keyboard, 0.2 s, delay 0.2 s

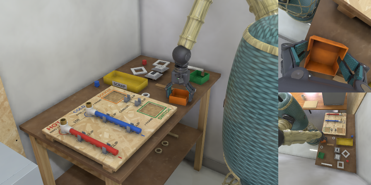R 184 717 1185, 1 100 1, -92 0 40, 104. Base. Camera 739, -2 50 87, 100 3 0

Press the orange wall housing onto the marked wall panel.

> x26
